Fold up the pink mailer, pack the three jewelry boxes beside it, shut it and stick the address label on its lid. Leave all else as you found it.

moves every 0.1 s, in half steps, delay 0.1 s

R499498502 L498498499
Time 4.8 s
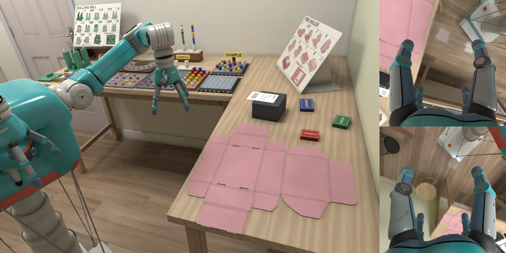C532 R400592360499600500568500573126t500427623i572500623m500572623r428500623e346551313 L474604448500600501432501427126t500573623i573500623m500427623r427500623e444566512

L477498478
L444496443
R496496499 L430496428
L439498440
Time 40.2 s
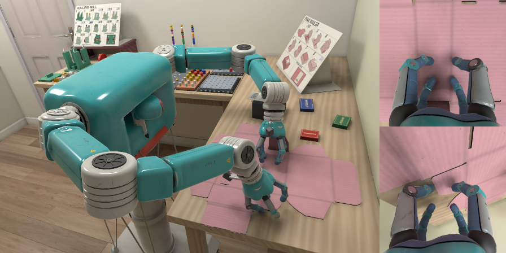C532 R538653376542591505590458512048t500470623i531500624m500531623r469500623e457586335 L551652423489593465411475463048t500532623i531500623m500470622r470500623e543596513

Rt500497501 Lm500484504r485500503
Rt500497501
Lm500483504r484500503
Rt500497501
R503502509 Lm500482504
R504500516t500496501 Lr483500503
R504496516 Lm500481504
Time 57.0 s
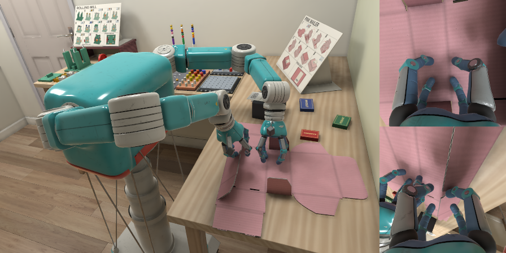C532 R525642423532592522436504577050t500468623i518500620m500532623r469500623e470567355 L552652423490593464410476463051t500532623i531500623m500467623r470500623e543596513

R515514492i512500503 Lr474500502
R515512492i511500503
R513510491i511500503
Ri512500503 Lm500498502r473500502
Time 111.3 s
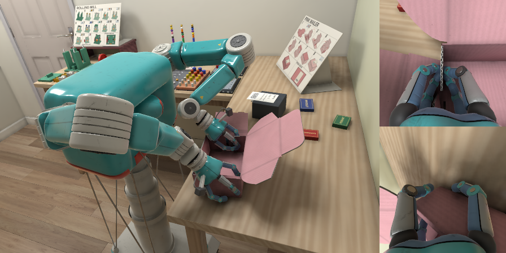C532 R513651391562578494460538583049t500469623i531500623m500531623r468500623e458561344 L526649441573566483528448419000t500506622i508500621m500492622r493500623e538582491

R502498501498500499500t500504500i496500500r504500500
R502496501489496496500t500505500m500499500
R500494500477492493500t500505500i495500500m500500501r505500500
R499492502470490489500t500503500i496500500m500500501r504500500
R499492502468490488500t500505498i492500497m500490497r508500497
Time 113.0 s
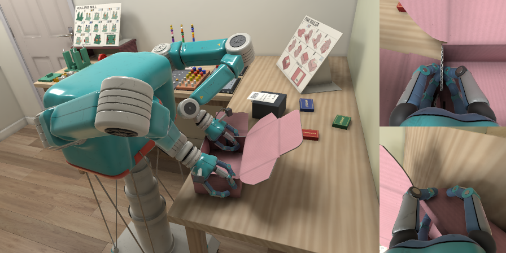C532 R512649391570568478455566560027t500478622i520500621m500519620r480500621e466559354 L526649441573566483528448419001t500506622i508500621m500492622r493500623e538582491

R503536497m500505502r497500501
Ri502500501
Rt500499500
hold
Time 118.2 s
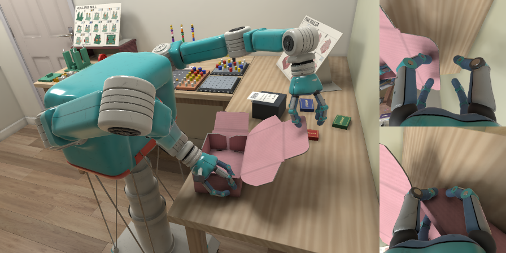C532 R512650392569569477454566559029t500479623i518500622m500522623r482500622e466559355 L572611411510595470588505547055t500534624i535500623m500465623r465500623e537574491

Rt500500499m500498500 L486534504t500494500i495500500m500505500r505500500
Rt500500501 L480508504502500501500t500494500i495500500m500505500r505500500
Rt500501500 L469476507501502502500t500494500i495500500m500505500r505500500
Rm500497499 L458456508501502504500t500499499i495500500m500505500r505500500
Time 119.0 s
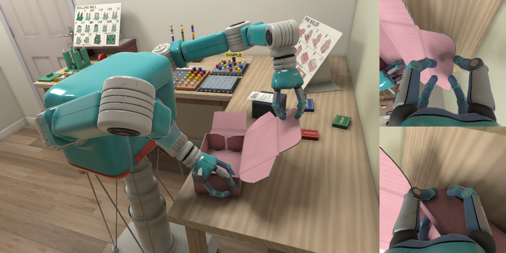C532 R512650392569569478453566559030t500479622i520500622m500523623r480500623e466559355 L559605415508595471588507547045t500535625i523500623m500477623r476500623e538571498

Rt500498501i502500501m500499500r498500501 L445470510502502507500t500495498i495500500m500505500r505500500
L446472513502500507500t500496499i495500500m500505500r505500500e497478516
Rm500498500 L455482509502500507500i495500500m500505500r504500500
Ri501500500r499500500 L474494504t500498499i495500500m500505500r504500500
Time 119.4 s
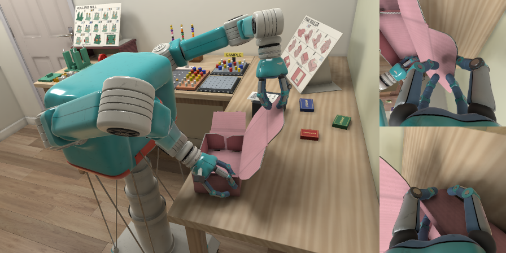C532 R512649392570568478454566559033t500478623i522500623m500524623r478500623e466559354 L547598418505596472588509546039t500535624i517500623m500483623r484500622e538566502

Li495500500m500505500r503500501
Rm500497500 Li495500500m500505500r503500501
R501498498500500500500 L501498498500500500500t500499500i495500500m500505500r503500501
Li494500500m500506500r504500500
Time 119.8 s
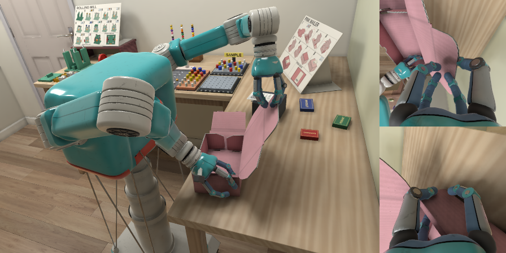C532 R512649392569569479453565559032t500477623i522500623m500523623r478500623e466559354 L546598418504596472588510546034t500534623i513500623m500487623r487500623e538566502

R502500499m500497499 L500498500i494500500m500506500r505500500
Li494500500m500506500r505500500
Li494500499m500506499r505500500
Rm500496499 Lt500501500r506500500
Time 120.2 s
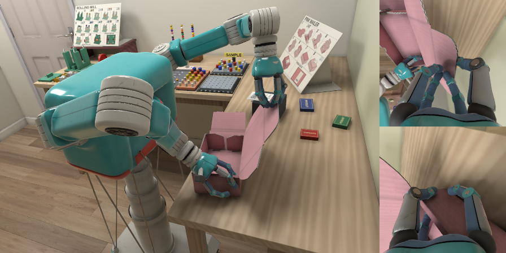C532 R512649392569569479452565559032t500477623i522500623m500523624r478500623e465558354 L547598418504596472588509546028t500534623i508500624m500492624r491500624e538566502

Lt500492498i488500493m500513493r511500494
Rm500496498 Lt500482494i476500482m500525482r523500483
R500502500 L496496501t500474489i467500471m500535470r532500471
R501508498497502495500m500496498 L489492503501500502500i467500471m500535469
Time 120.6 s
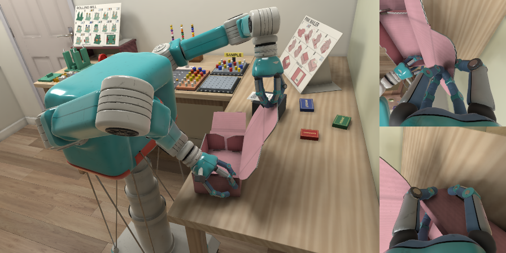C532 R512649391569569479452565559032t500477623i522500623m500523623r478500623e465558354 L547598418504596472588510546019t500526621i505500623m500493624r496500622e538566502

R501514498497504491500 L482490503501498504500t500481491i467500471m500536469r530500473
R501518496495506488500m500495499 L487494502
R501524496495506488500 L496498499
L503500497501498502500i467500471
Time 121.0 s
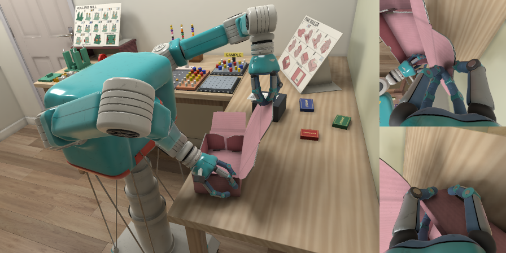C532 R513649391571567478455567559033t500477623i522500623m500524623r478500623e466560354 L544596419502596472588511546017t500524621i504500623m500494624r497500622e538565503

Rm500494498 L504502495503498505500
Rm500494498 L504502495503498505500
L503500497
L497498503
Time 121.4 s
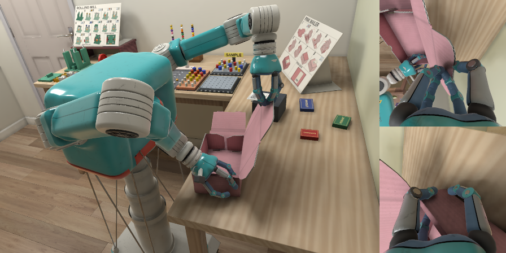C532 R512649391570568479454566559032t500477623i522500623m500523623r478500623e466559354 L545596419500596472588513545017t500524621i504500623m500494624r497500622e538566502

L491494510499496496500
L487496509497496489500
Rm500494499 L488502505497498482500
L500514500497498482500
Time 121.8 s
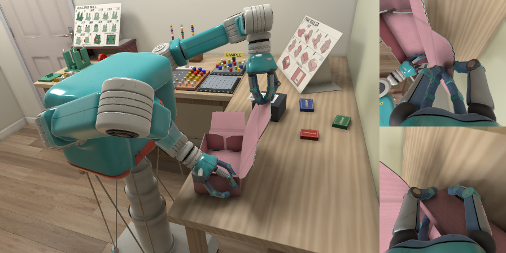C532 R512649392570568479454566560032t500477623i522500623m500523623r478500623e466560354 L542596420508595470589507545016t500523621i504500623m500494624r497500622e538565506

L516530496497498482500
Rm500493498 L530550490498498485500
L537566488499496489500
L536582486500498492500
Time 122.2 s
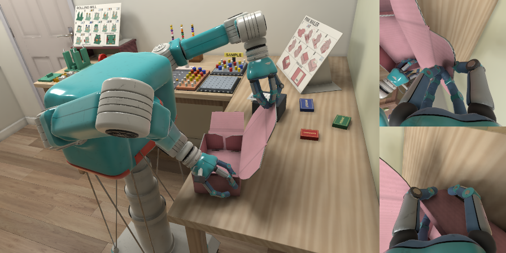C532 R512649392570568479454566559032t500477623i522500623m500523624r478500623e466560354 L548600419519592466589498545015t500522620i504500623m500494624r497500621e539566507

L527594485500498492500e509538497
L517598486499498491500
Rm500492498 L507598490497498489500
L495602494495498488500i466500470
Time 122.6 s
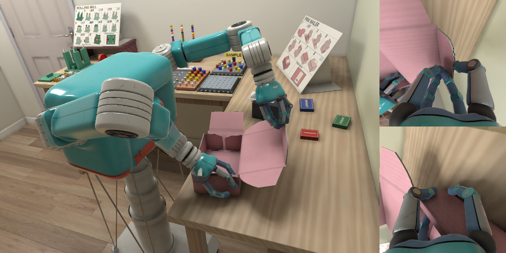C532 R512649392570568480453566559032t500477623i522500623m500523623r478500623e466560353 L555618418527590466588491546017t500524621i505500623m500494624r498500621e541573508

L484604497495498488500
Rm500492497 L473600500495498488500
L468586503495500488500
L477550501
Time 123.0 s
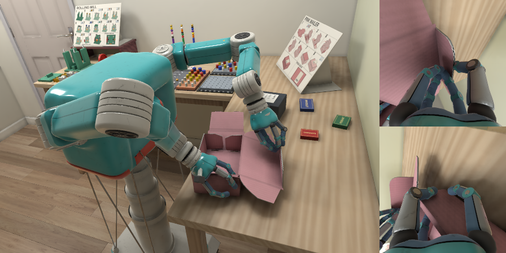C532 R512649392570568480453566559032t500477623i522500623m500523623r478500623e466560353 L552641418538585462587482546016t500523621i505500623m500494624r498500621e543586509

L490518499
hold
hold
L495500496
Rm500491497 L488500498
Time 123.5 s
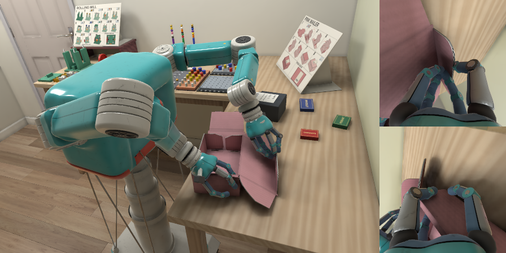C532 R512649392570568480454566559032t500477623i522500623m500523623r478500623e466560354 L551643418538584462587481546016t500523621i505500623m500494624r498500621e543588509

L481502500500498500500
L479504500
L479504500
L484504499
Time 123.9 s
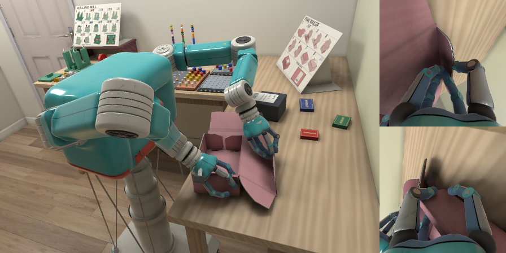C532 R512649392570568480453566559032t500477623i522500623m500523623r478500623e466560354 L548644419539584462587481546017t500524621i505500623m500494624r498500621e543588509

hold
hold
L497502497
L499500498t500482491i467500471m500535469r528500475
L506486495t500490495i481500484m500521483r514500487
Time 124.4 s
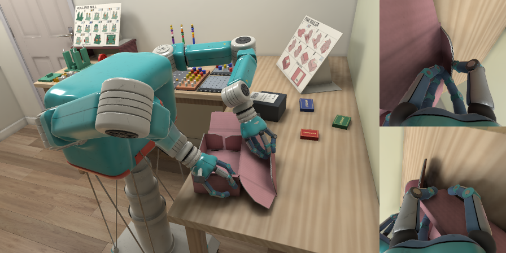C532 R512649392570568480453566559032t500477623i522500623m500523623r478500623e466560354 L547644419539584462587481546017t500524621i505500623m500494624r498500621e543588509

Rm500490497 L515470492501498504500t500508501i511500499m500492498r484500501
L529450488501498509500t500520502i536500501m500465500r465500503
L540438487504498514500t500521501i535500501m500467500r460500503
L536422492506498514500t500519500i533500501m500468500r465500502e494452494
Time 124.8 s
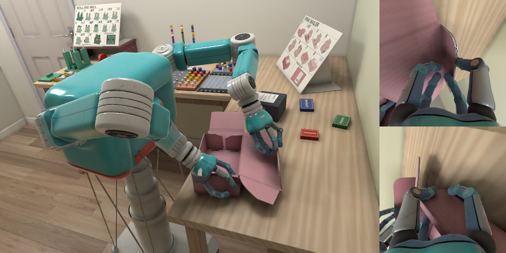C532 R512649392570568480454566559032t500477623i522500623m500523623r478500623e466560354 L552635417534587463587485546055t500541623i528500624m500472624r475500623e543583508

L520406496504500514500t500512499r474500499
L504402499504498514500r478500498
L493408504504498514500r482500498
Rm500490496 L482414505504498514500t500499500r484500498
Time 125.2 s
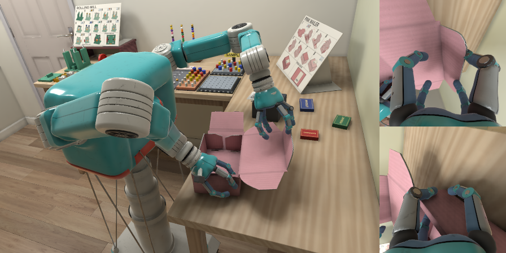C532 R512649392570568480453566560032t500477623i522500623m500523623r478500623e466560354 L553615417524591466589493545085t500553622i545500623m500455623r456500622e541573507

L477422508503498511500t500495501i494500500m500506500r502500501
L484434505t500488500i486500498m500514498r514500499
L495444509t500482499i478500496m500522496r523500497
L492462539490500499500t500497500i505500500m500495500r496500501
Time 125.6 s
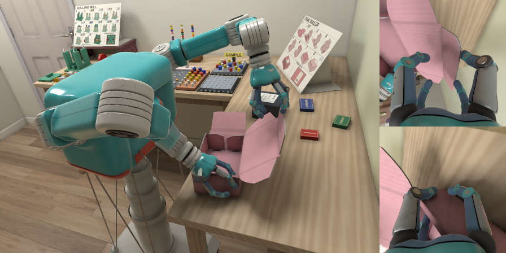C532 R512649392570568479454566560031t500477623i522500623m500522623r478500623e466560354 L549602419520592467589497546070t500546623i537500623m500463622r461500622e539568507

Rm500491497 L487482578478504497500r489500502e509504614
L484504600474506496500e504518644
L480522599474506496500e493530644
L483542589474506496500e483542639
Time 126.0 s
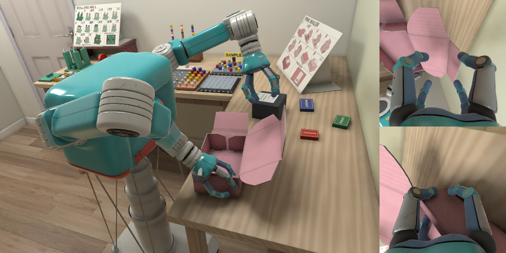C532 R512650392570569478454566560030t500477623i522500623m500521623r478500623e466560354 L546600435521586453590502543076t500545623i544500623m500456623r456500623e540568526

Rt500501500m500493498 L485556583474508496500e469544635
L486572567474508496500
L489582549474506496500
Rt500501499m500494498 L494572527482504499500
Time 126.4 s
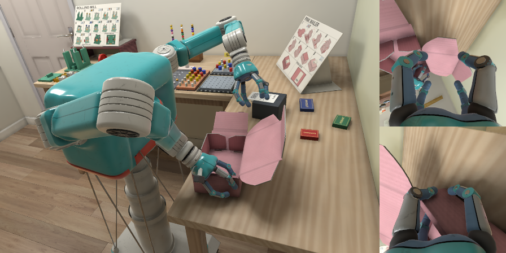C532 R512650392570568478454566560030t500477624i522500623m500521623r478500623e466560354 L543613451521574436592506538077t500546623i545500623m500455623r455500623e534577555

L496554511492502500500
L499530502
hold
Rm500495498 L502500499500500500500
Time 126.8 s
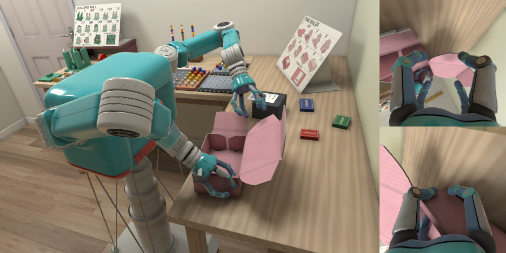C532 R512650392569568478454566560030t500477623i522500623m500521623r478500623e466560354 L542623454521569431593508536078t500546623i545500623m500455623r455500623e531583563

hold
L505502497t500496500i496500500m500504500r504500500
Rm500495498 L524520491499504491500t500488500i488500500m500512500r512500500
L541536483496508484500t500488500m500512500
Rt500501500m500496498 L539534481496508486500t500498500i496500500m500504500r504500500
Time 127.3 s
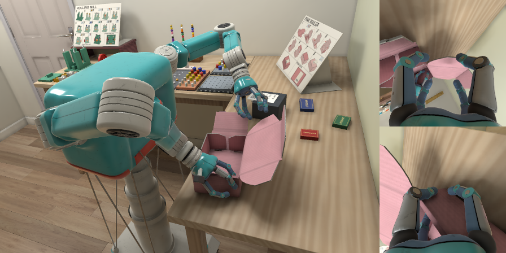C532 R512649392570568478454566560030t500478623i522500623m500521623r478500623e466560354 L545626452523568430594504534065t500539623i539500623m500461623r461500623e531585562

L529524482497504491500t500489497i484500496m500516496r516500496
L512512466t500498499i497500499m500503499r503500499
L498504451504498499500t500488497i484500495m500515496r516500495
L494498458525486495500t500501502i503500502m500497502r497500502
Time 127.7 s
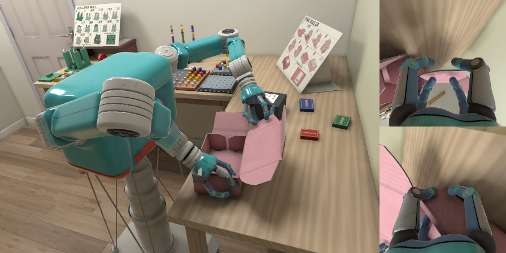C532 R512649391570568478454566560030t500478623i522500623m500521623r478500623e466560354 L550630446524565428595499531046t500531622i529500622m500471621r471500622e534590558

Rt500501500m500496499 L495494475543472488500t500495500i492500499m500508499r508500499
Rm500497499 L495492484553464485500t500503502i507500503m500493503r493500503
L496494484555464485500i505500501m500492503r495500501e528454366
Rt500502499 L496494486557464484500m500490503
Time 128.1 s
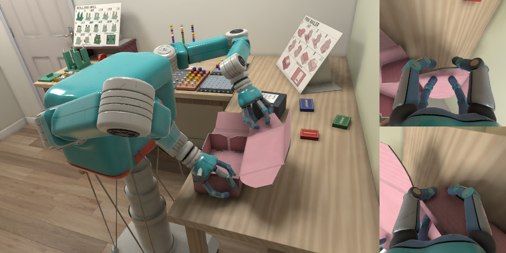C532 R512649391569568477455566560030t500477624i522500623m500521622r478500623e466560354 L549629442544582463584477549048t500535624i528500623m500473621r472500623e543584532

Rm500498499 L493490489557462484500t500497499m500490503
L488486490557462484500e484444361
Rt500502499m500498500 L486484491555466485500t500496499m500493503e468432371
Rm500498500 L491486495535478490500t500496499m500495502e471452416
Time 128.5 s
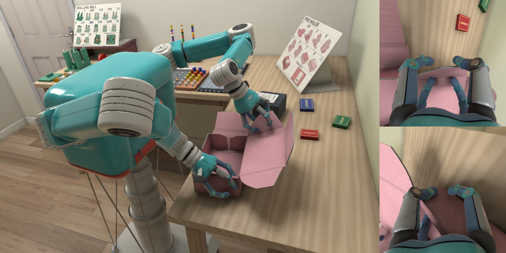C532 R512650391569568477455566560030t500478623i522500623m500521622r478500623e466560354 L547626441556583504569451554054t500534624i531500623m500466623r469500623e542576510

Rm500499500 L498494499514492496500t500496499
Lm500501500
Lt500497499m500503499
R502522494 L501500498m500505499
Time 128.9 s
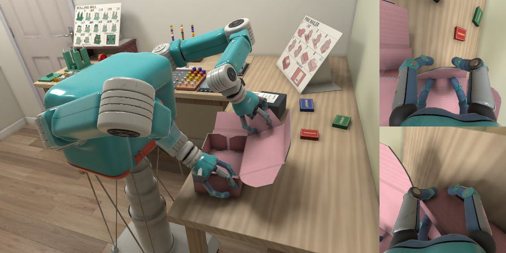C532 R512649391570568477455566560030t500478623i522500623m500522623r478500623e466560354 L546625441557580516564444553056t500532623i532500623m500463625r468500623e538570499

L499498496m500506499
L487486481498502499500t500498500m500506499e487474481
Rm500499500 L475474465496504501500m500506499e481464473
L473474452484512504500m500502499e486474483
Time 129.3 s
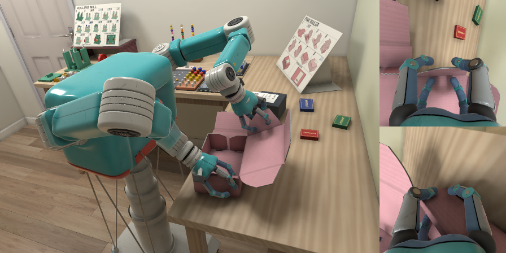C532 R512649391570568477455566560030t500478623i522500623m500522623r478500623e466560354 L543622437558581514564445553050t500531623i532500623m500468623r468500623e536566496

L481484446472518508500e500494506
Rm500499500 L492496445463524512500t500499500e515518527
Rt500502500 L501508444459528517500m500499500e525544541
L513522452463524526500e526558544
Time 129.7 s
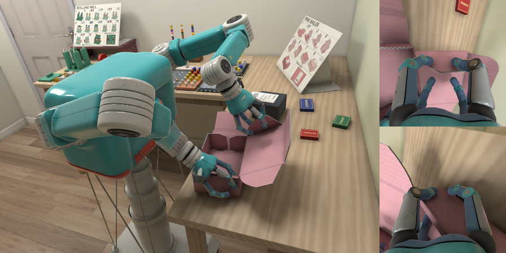C532 R512649391570568477455566560031t500478623i522500623m500522623r478500623e466560354 L540621426552585489575461553048t500530623i533500623m500469623r468500623e537566498

L524534463474518536500t500501500
L535544475490510545500i497500500
Rm500500499 L539548483504504547500i497500500
L535552488509500540500t500501500i497500500
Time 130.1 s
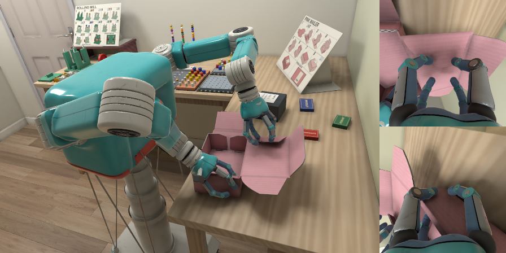C532 R512649391570568477455566560030t500478624i522500623m500522623r478500623e466560354 L545629419524593472587492548049t500531623i532500623m500468623r468500623e542578506

L528554492509500532500
L519558493507500525500
L510558495504500520500
Rt500501499m500500501 L501542498503500511500i502500501
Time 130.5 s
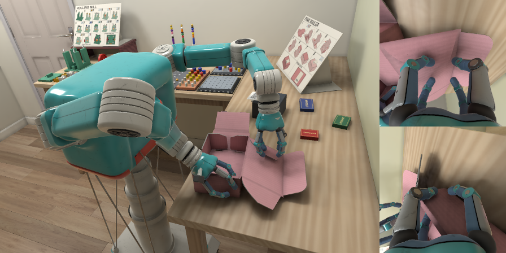C532 R512649391570568477455566560031t500478623i522500623m500522623r478500623e466560354 L550641418502597478587509548050t500532623i529500622m500468623r468500623e542588502

L494524500i505500502
Li509500503
Rm500499500 Li512500504
L495516496i515500505
Li517500506
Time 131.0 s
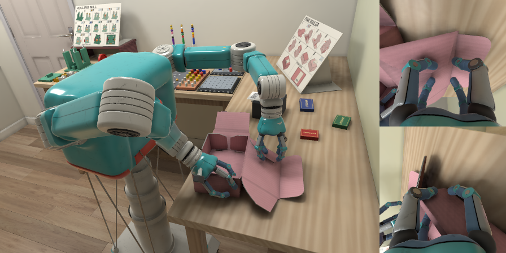C532 R512649391570568477455566560031t500478623i522500623m500522623r478500623e466560354 L550644418499598479587512548050t500532623i522500619m500468623r468500623e542591501

L495510496t500496500i509500506m500503500r504500500
L495484496497498491500t500495500i506500505m500504501r505500500
L494454498494498479500i505500504m500504500
L484432504490500465500t500497499i499500500m500504499r504500499
L470430510489500455500t500499500i501500500m500502500r501500500e500438527
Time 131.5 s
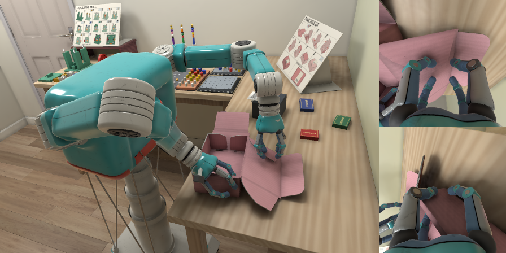C532 R512649391569568477455566560031t500478623i522500623m500522623r478500623e466560354 L549639418505597477587507548043t500527623i526500623m500471623r472500623e542588502

L462436514490498451500
L462436515494498452500i503500501
L471434520505494462500
L484434526516488476500i502500501
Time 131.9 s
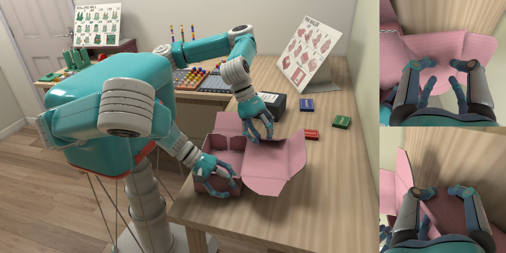C532 R512649391570568477455566560031t500478623i522500623m500522623r478500623e466560354 L543625420538588471585480549040t500526623i526500623m500473623r473500623e541575506

L492432527512490489500
L501434523506496500500i499500500
L530452497511500518500i499500500
Rm500500499 L555474463517500534500
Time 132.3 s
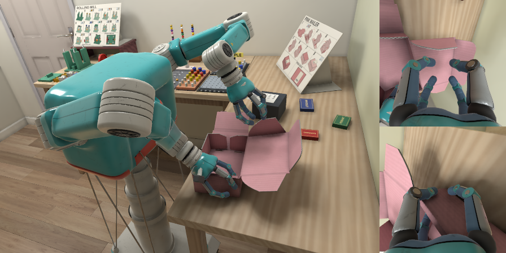C532 R512649391570568477455566560031t500478623i522500623m500522623r478500623e466560354 L540610426549585480579467552040t500526623i527500624m500473623r473500623e538565505

Rm500500499 L562488448517500539500
L553492456515500534500
Rm500500501 L547492462512500529500
L547492464510500528500
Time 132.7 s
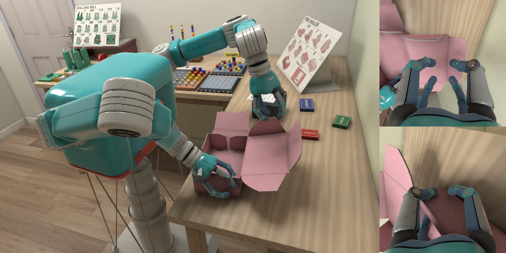C532 R512649391570568477455566560031t500478623i522500623m500522623r478500623e466560354 L552606418523597492586484549040t500526623i527500624m500473623r473500623e535567491

L544492465508500521500
L543492467506500514500
L533494475504500507500
L518498489
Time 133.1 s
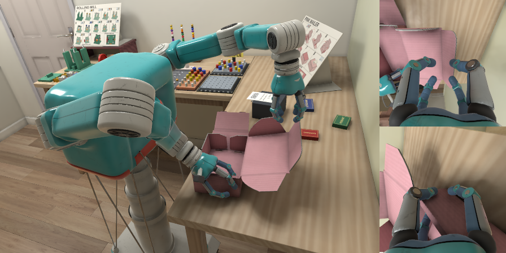C532 R512649391570568477455566560031t500478623i522500623m500522623r478500623e466560354 L559605412508600497588494547040t500526623i527500624m500473623r473500623e528568478

hold
hold
hold
Rm500500499
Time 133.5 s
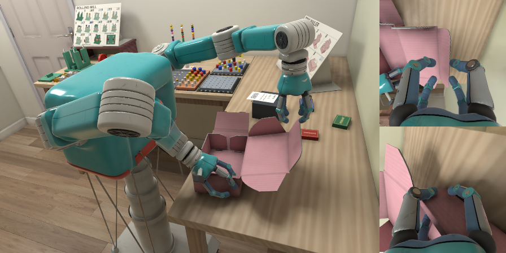C532 R512649391570568477455566560031t500478623i522500623m500522624r478500623e466560354 L561605410507600498588495547040t500526623i527500624m500473623r473500623e525569474

hold
L503500497
L505500497
Rm500499500
hold
